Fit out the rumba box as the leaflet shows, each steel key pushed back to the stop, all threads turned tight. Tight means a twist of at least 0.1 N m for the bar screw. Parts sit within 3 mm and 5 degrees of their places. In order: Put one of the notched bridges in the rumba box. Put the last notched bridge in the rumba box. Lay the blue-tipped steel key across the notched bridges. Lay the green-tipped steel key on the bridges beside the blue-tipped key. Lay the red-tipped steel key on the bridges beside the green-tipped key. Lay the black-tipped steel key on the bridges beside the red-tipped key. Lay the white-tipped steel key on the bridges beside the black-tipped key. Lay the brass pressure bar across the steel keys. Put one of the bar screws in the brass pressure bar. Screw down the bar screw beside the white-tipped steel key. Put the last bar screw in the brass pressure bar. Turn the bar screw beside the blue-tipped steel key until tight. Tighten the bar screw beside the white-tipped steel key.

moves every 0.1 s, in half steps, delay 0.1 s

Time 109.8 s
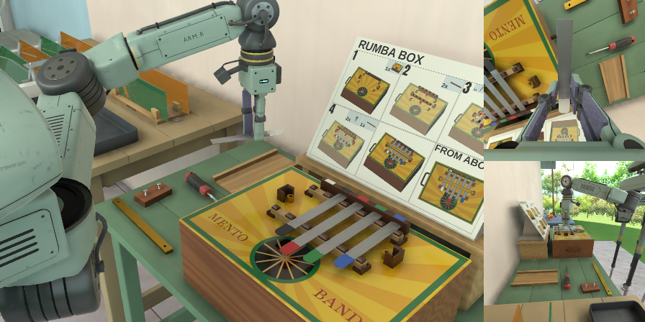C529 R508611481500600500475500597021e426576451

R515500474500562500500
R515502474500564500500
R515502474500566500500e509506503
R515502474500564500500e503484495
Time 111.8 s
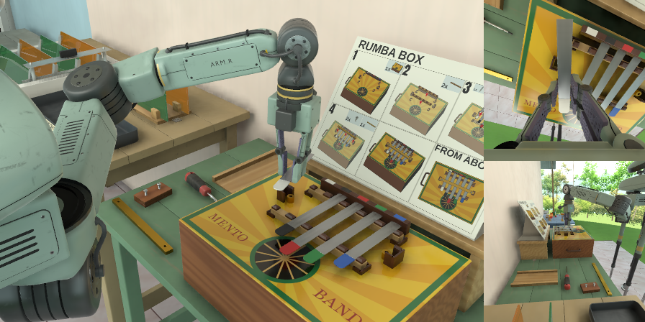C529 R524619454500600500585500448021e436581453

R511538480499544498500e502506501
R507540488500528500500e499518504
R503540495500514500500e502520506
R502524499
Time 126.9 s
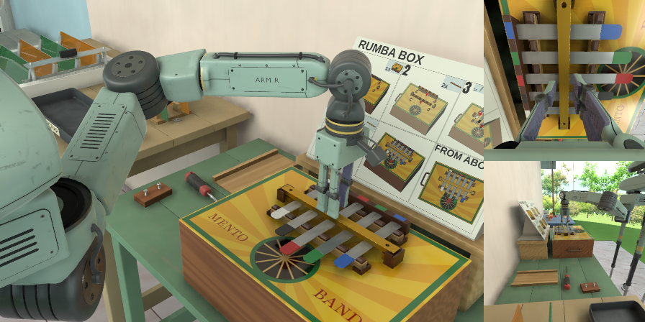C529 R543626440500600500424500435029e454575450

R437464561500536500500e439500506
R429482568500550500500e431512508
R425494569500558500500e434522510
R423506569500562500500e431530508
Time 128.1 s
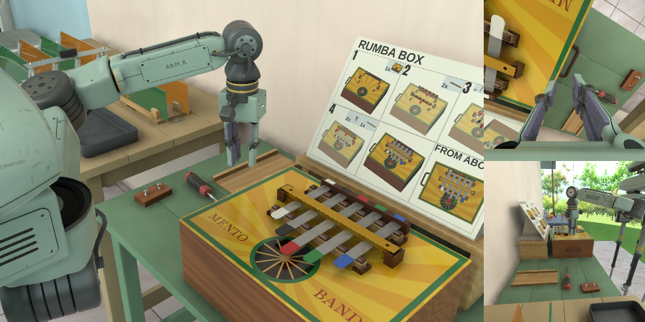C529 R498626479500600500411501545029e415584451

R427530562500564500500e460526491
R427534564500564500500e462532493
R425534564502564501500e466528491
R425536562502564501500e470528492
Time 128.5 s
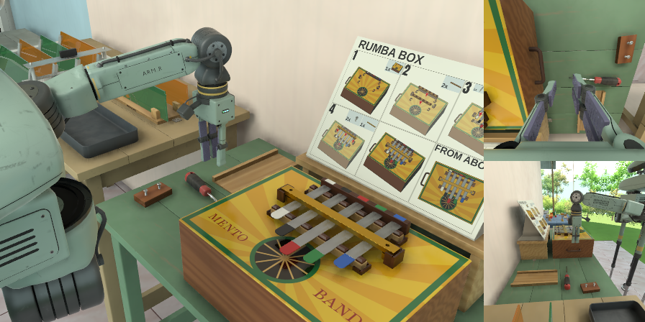C529 R483633493500600500440500580029e406589448

R427536562500564500500e475530493
R427538562500564500500e482528497
R431540561502564501500e487524498
R432542558502564501500e489522497
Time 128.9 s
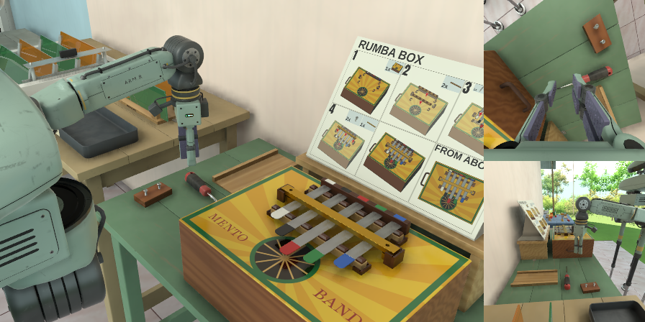C529 R467640506500600499483501599029e400595447

R432546558502562499500e491522498
R432554558500556500500
R432560558502550501500
R447566547502534501500
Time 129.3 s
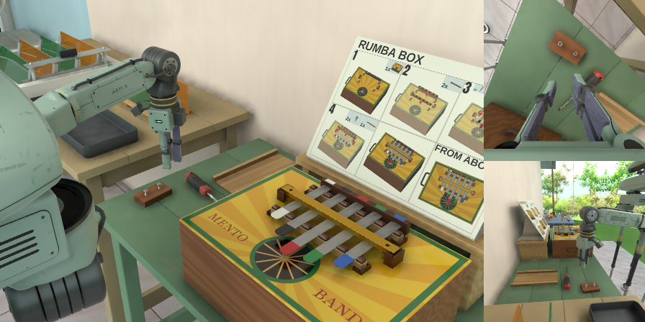C529 R452650519500600499527501596029e399600447

R462566534502520499500
R482556518502510499500
R494542506e498514499
R500522500
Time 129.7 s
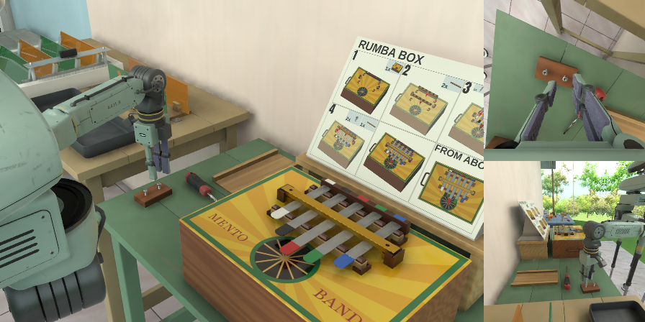C529 R443664526500600500544500590029e399608447

hold
hold
hold
hold
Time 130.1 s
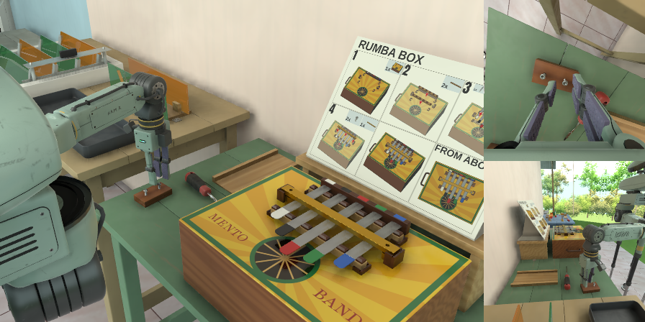C529 R443667526500600500544500590029e399608447

R502508501500500500487
R502518501
R502522499
R500516500
R498508501
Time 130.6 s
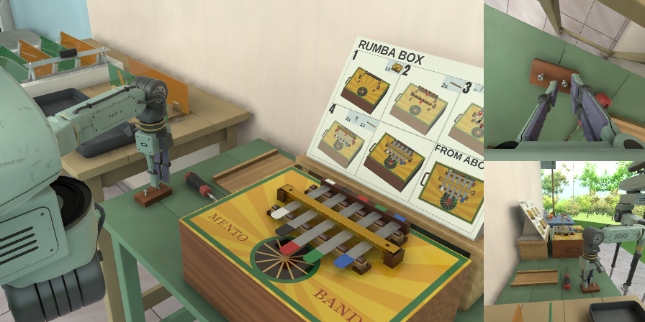C529 R443670526500600500544500590019e399610447

hold
hold
hold
R500500500500500500484
hold
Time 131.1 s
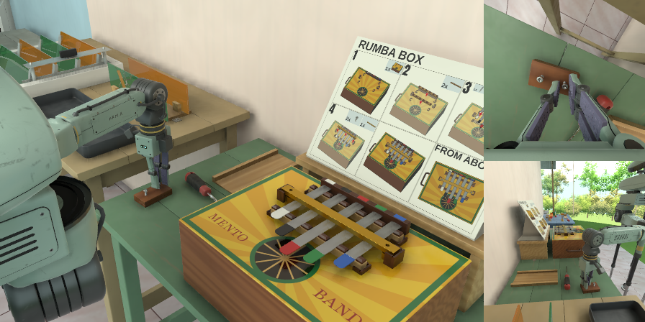C529 R443671527500600500544500590016e399610447

hold
hold
hold
hold
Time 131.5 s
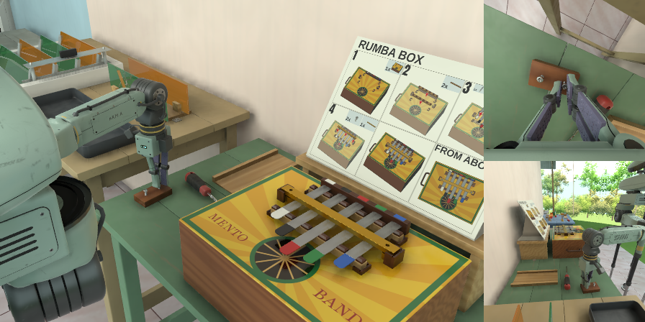C529 R443671527500600500544500590008e399610447

hold
hold
R500490500
R500472500
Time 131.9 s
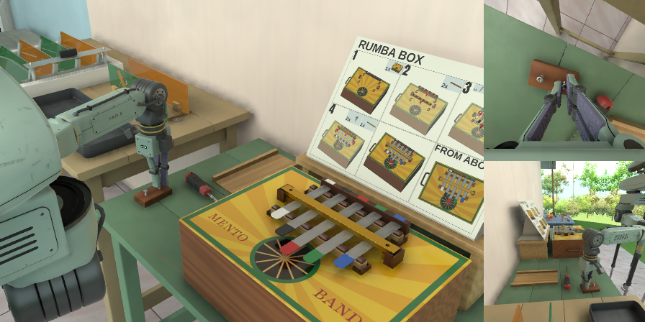C529 R443671527500600500544500590007e399610447

R505452496500496500500
R514436490500488500500
R525430480498476501500
R537432470498462501500e502458499
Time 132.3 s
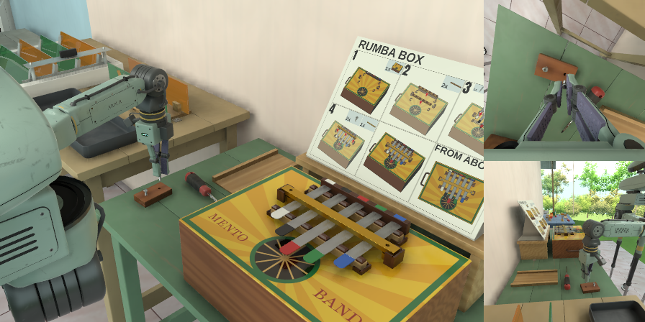C529 R445660525500600501538499592007e399607447

R544440466500450500500
R545446463500442500500
R544454466498440499500
R544460466498440499500
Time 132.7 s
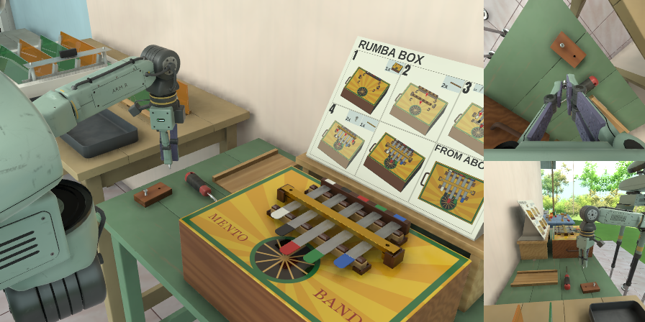C529 R454647518500600501501499600007e399599447

R545460463498440501500e509474502
R547462463500438500500e509470502
R547462463500436500500e508474500
R547464463499438498500e514482504
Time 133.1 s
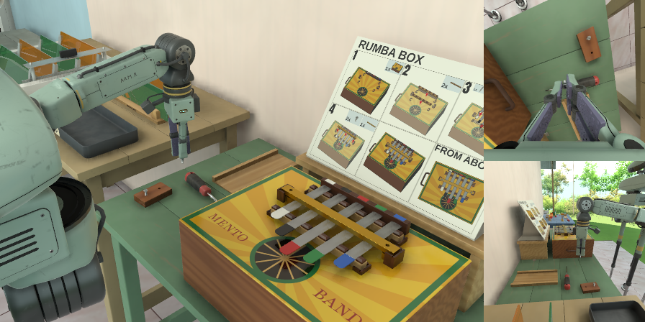C529 R464639510500600501457499590007e401594447

R547466463498440499500e518478505
R549466460498438501500e518474503
R547468461500438500500e518474503
R550466460500438500500e520474502
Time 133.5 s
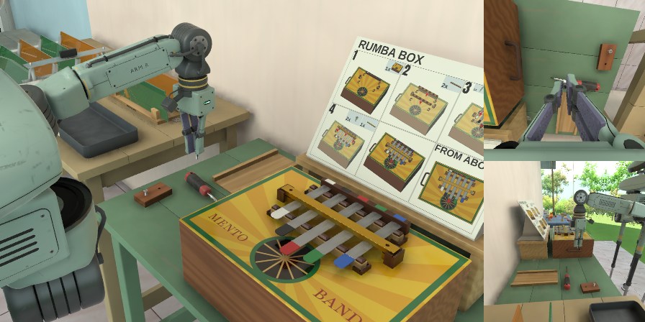C529 R474631502499600500422499563007e404589448

R551468462499438498500e524474503
R549468462499438498500e524474503
R550468460499438498500e526472503
R550468460500438500500e530468501
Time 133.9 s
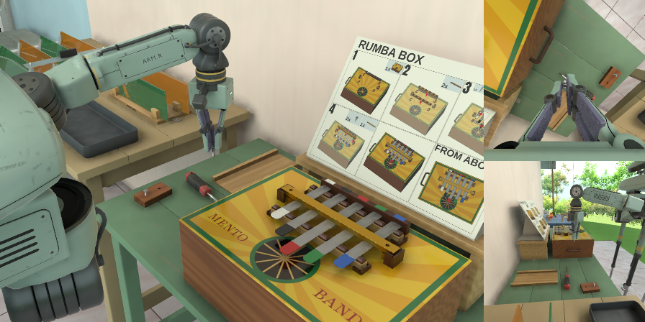C529 R485624493500600501402500522007e408584448

R550472460498438501500e532468501
R550472460498438501500e531468499
R550472460500438500500e531470499
R550474460500440500500e530470497
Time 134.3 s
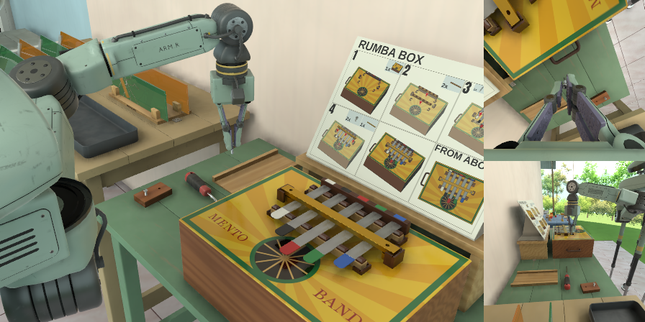C529 R496618485499600500403499477007e415577448

R554476457499438498500e534466496
R552478457499438498500e534468494
R552482457500438500500e536474495
R554486457500438500500e542494506
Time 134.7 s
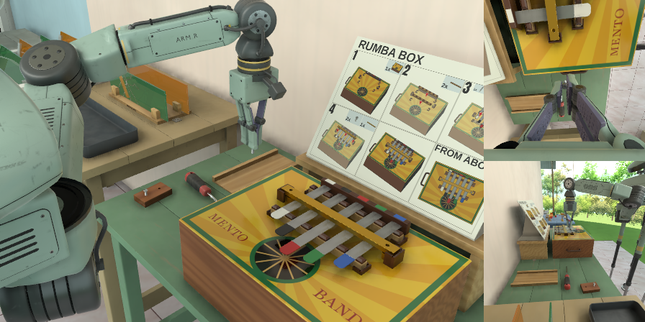C529 R507613476500600500423500437007e422570447

R557496454500440500500e542500508
R559508453499442498500e543494504
R557524454499452498500e540492500
R547538461500466500500
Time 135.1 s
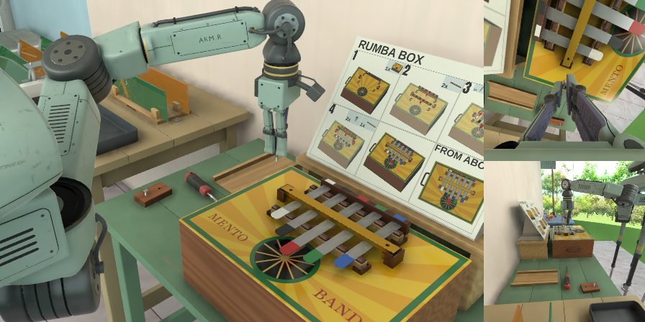C529 R519613466500600500456500410007e431568448

R535546471500478500500
R515544487
R503532497
R500516500
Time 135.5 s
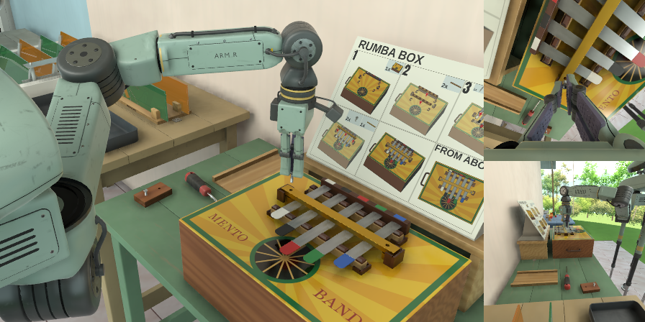C529 R525622461499600500468500405007e436569449

hold
hold
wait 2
R500502500
R498506501
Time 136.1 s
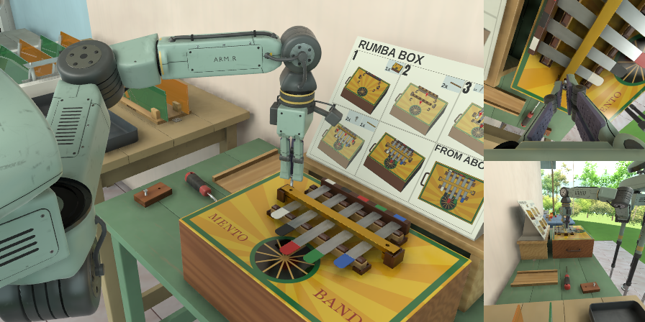C529 R525623461500600500468500405007e436570450

R498510501
R498512501
R500512500
R500512500
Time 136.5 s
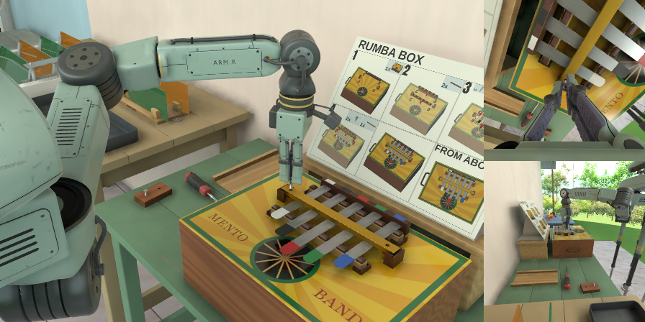C529 R525626461500600500468500405007e436571450

R500512500
R500512500
R500512500
R500512500
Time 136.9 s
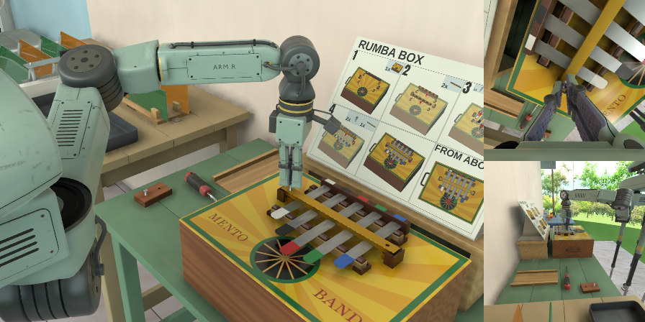C529 R525628461500600500468500405007e435573451

R500512500
R500512500
Re499496498
R500502500
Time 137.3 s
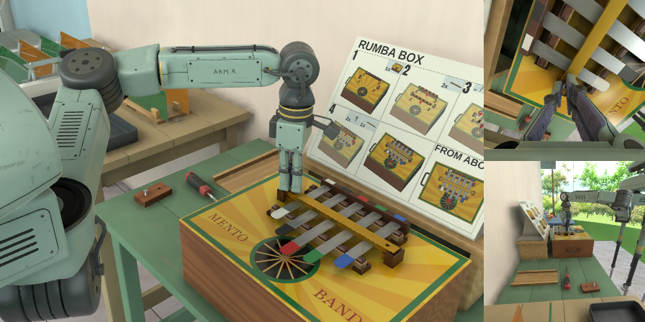C529 R525630461500600500468500405007e435574451

R500502500
hold
hold
R500502500500524500500
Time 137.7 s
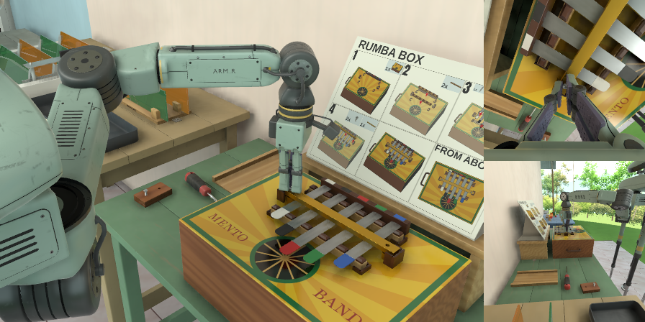C529 R525630461500600500468500405006e435573451

R500502500500558500500
R500502500500586500500e500522508
R500502500500604500500
R500502500500614500500e503528510
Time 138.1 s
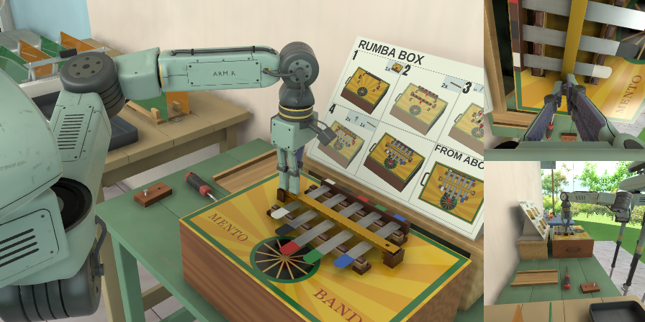C529 R525630461500600500429500429006e435576452

R500502500500620500500
R500502500500616500500e502526508
R500502500500618500500
R500502500500616500500e504526507
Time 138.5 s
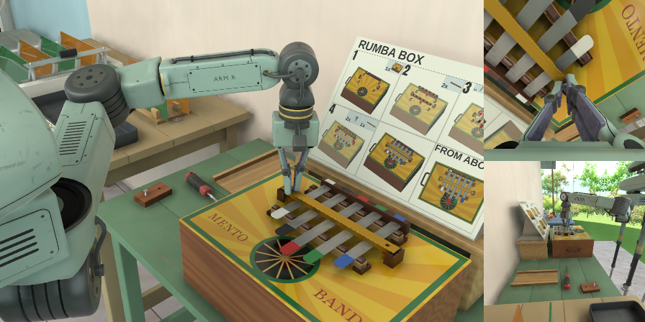C529 R525630460500600500400500508006e436582454

R498502501500616500500
R498502501500616500500e499520504
R498502501500616500500e498504501
R498502501500616500500e495490497
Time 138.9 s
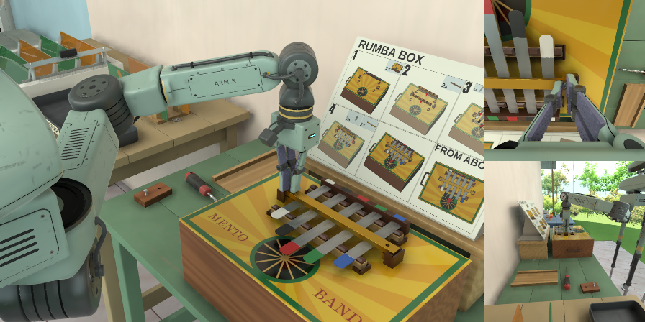C529 R525630460500600500440500580006e437587455

R498502501502618499500
R498502501502616499500e499512502
R499502502500616500500e498494499
R499502502500618500500e495488497
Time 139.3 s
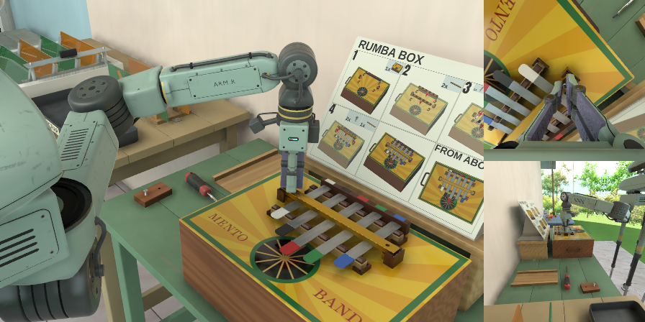C529 R525630460500600500522500598006e436588455

R499502502500618500500
R499502502502618499500e503514503
R499502502502616499500e495490497
R499502502500616500500e497488497
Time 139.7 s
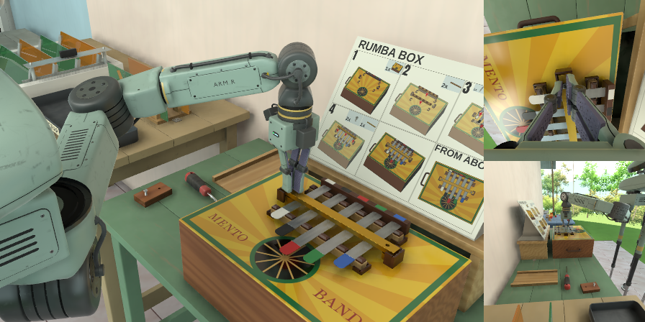C529 R525631460500600500588500547006e436588455

R499502502500618500500e498504501
R501502502500616500500e501510502
R501502502500618500500e499492498
R501502502500618500500e498494499
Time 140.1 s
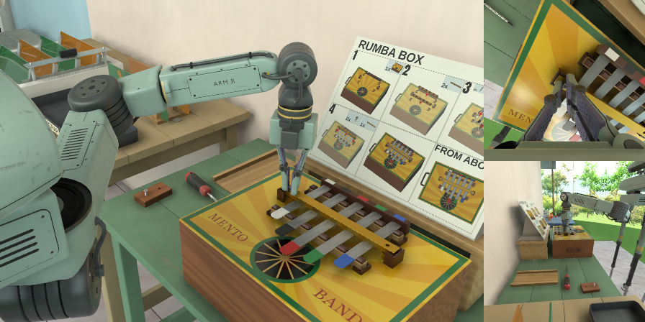C529 R525631460500600500593500463006e436588455

R501502502500614500500
R501502502500604500500e501518504
R501502502500588500500
R501502502500556500500
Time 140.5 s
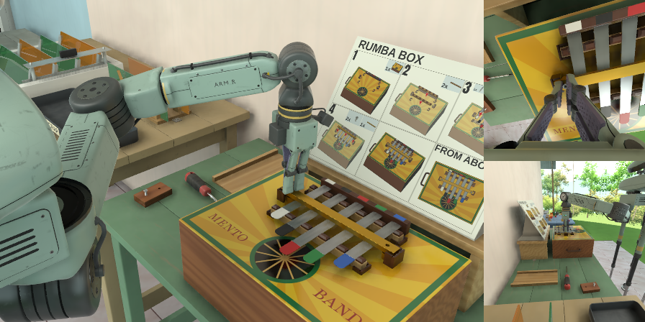C529 R525631461500600500539500408006e437589455

hold
hold
hold
R500500500500468500510e498492499
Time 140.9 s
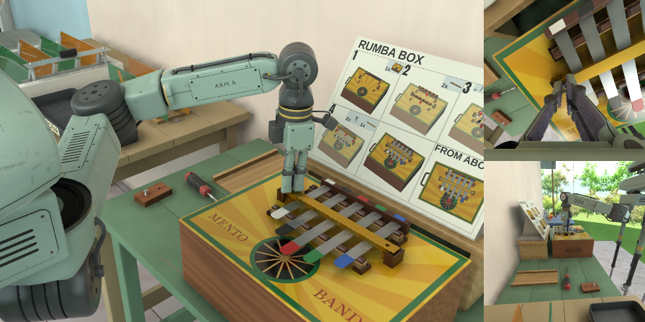C529 R525631461500600500523500403006e437590456

R500498500500432500509
R500498500500404500500e494480495
R499498498500390500500
R503500497500384500500e494474494
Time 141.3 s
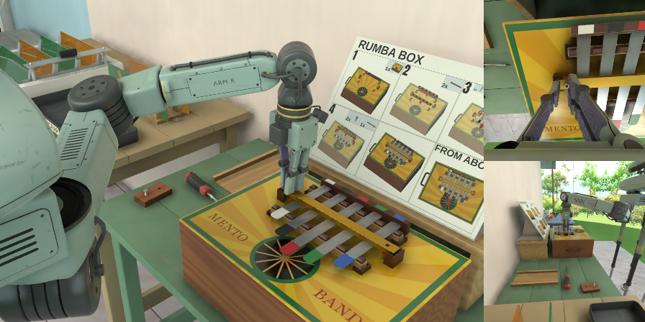C529 R524630461500600500568500427015e436588455

R501500498500382500500
R500498500500382500500e494474494
R499500498500382500500
R500500500500380500500e495470491
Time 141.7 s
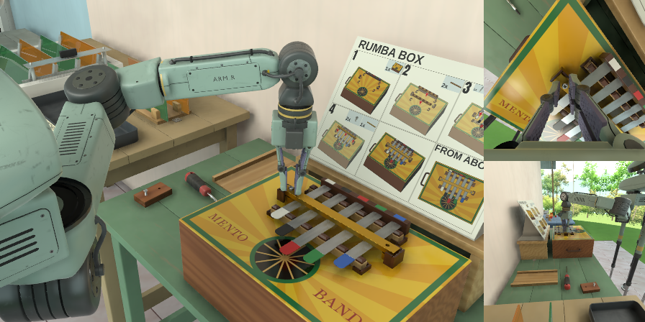C529 R525630460500600500600500505015e436583454

R500500500500382500500
R500500500500382500500e497468489
R501500498500382500500e498484494
R501500498500382500500
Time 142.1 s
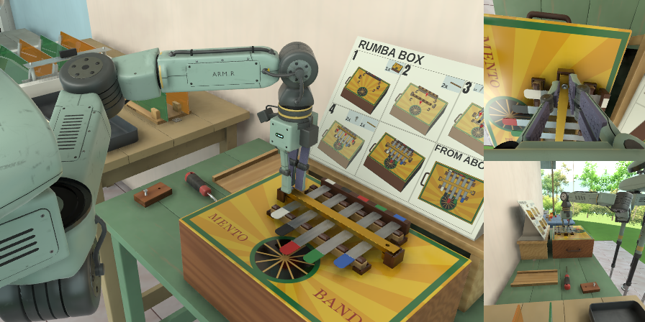C529 R525630460500600500560500580015e435576452

R502500499500382500500
R502500501500382500500e501508502
R502500499500382500500
R500502500500384500500e502502501
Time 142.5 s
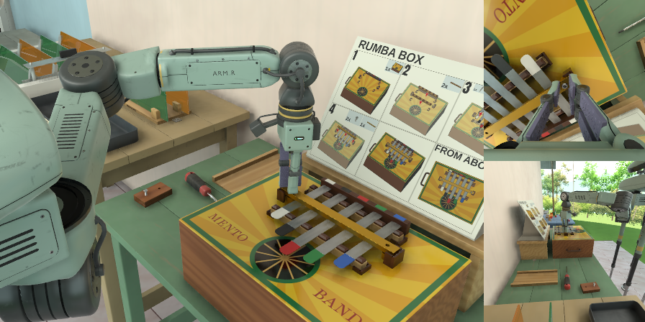C529 R525630460500600500478500598015e435576452

R501498502500382500500e501502502
R501500502500382500500
R501502502500380500500e502504501
R500500500500382500500
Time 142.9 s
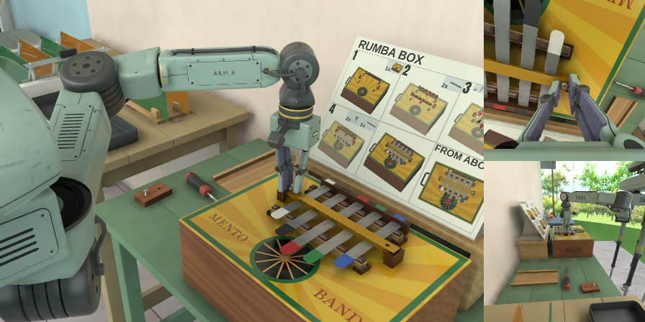C529 R525630460500600500411500546015e435576452

R500500500500384500500
R501500502500382500500e501504502
R501500502500382500500
R501502502500384500500e498498499
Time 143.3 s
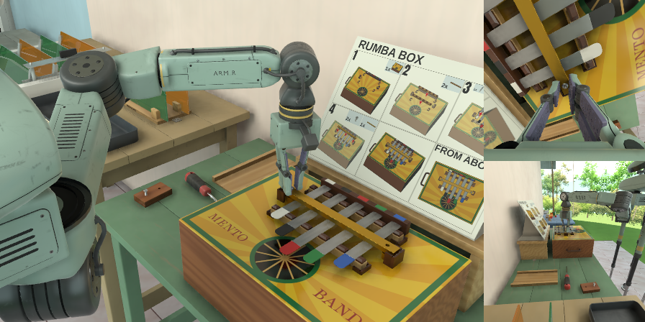C529 R525631460500600500407500462015e436576452

R498500501500382500500e496500499
R498500499500398500500
R498500501500418500500
R500504500500452500500
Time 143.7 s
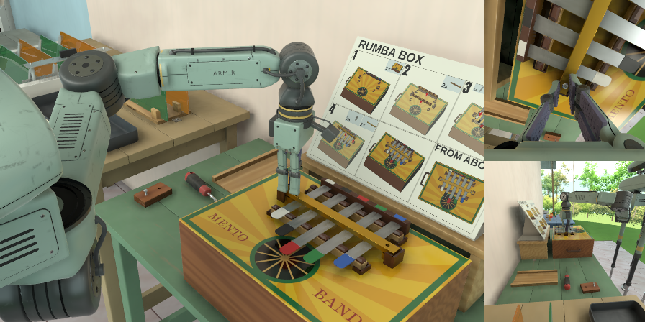C529 R525631461500600500461500408015e435575452

R500506500500482500500
hold
R500504500
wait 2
R500500500
R500498500
R500496500
hold
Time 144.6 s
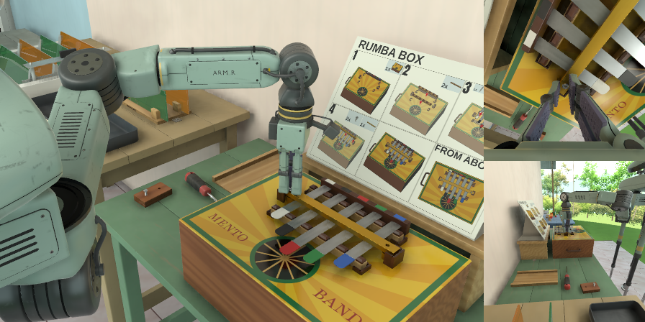C529 R525631461500600500475500403015e435574451

hold
hold
R502500499500532500485
R502500499500568500500e502516506
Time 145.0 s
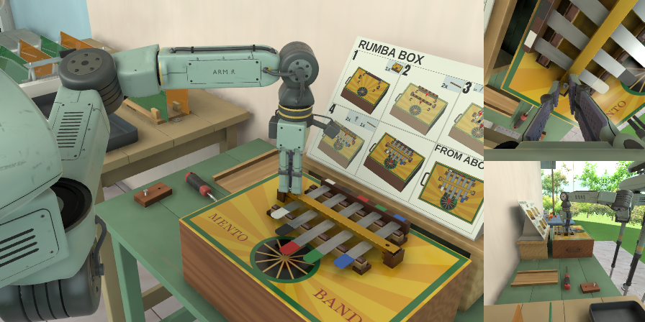C529 R525630461500600500475500403015e435574451

R502502499500594500500
R502500499500608500500e503528510
R502500499500616500500e505526509
R502500499500618500500
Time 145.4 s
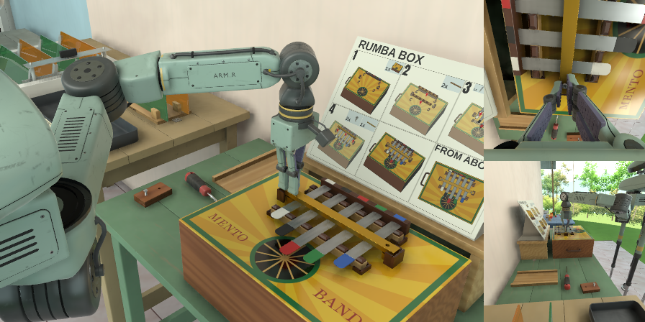C529 R525630460500600500423500437008e436579453

R500500500499620498500e502526508
R500500500499618498500
R500500500500620500500e502524506
R500502500500616500500
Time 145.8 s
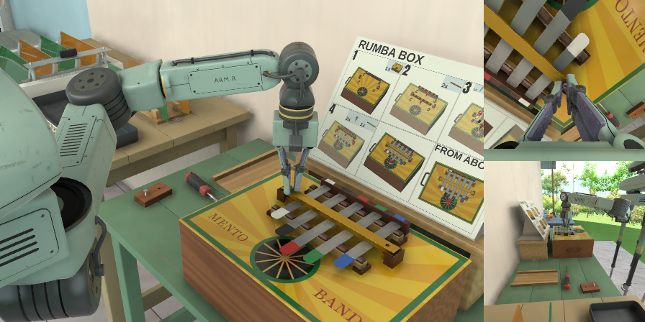C529 R525630460500600500402500519006e436585455

R500502500500618500500e498504501
R500502500499618498500e495488497
R500502500500620500500
R500502500500618500500e503514503
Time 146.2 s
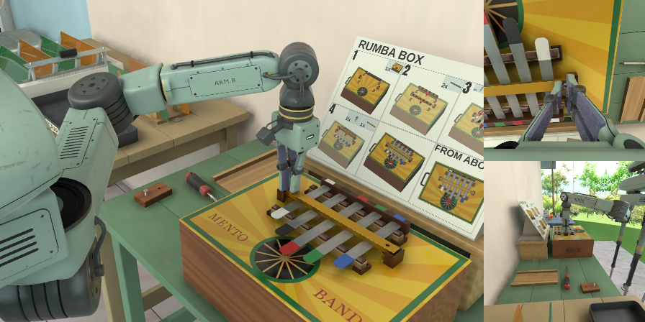C529 R525630460500600500451500587006e436586455

R501502502498620501500e498496499
R501502502498618501500e495490497
R501502502500620500500
R501502502500620500500e503514503
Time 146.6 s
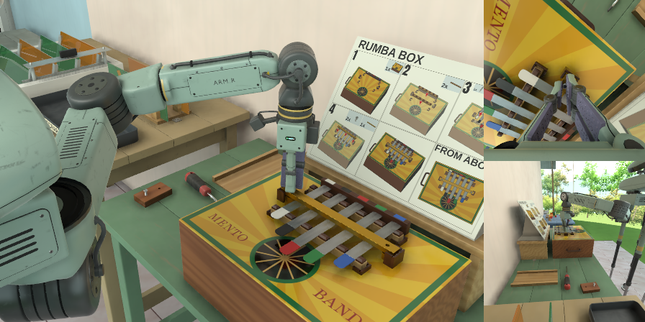C529 R525630460500600500534500594006e436586455

R501502502500618500500e495490497
R501502502500618500500e497488497
R501502502500620500500
R501502502500616500500e500500500
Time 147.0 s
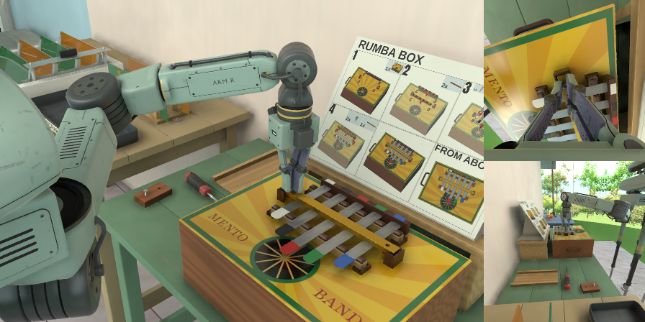C529 R524630460500600500594500533006e436586455

R502502501500618500500e501486498
R502502501500618500500e502496499
R502502499500618500500
R502502499500614500500e506522505
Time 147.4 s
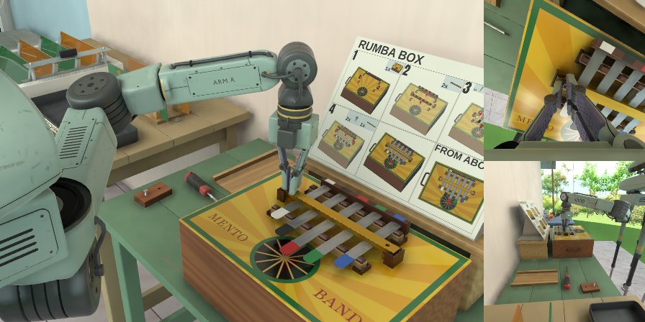C529 R525630461500600500586500449006e436586455

R502502499500602500500
R502502499500584500500e503516503
R500502500500550500500
R500502500500518500500
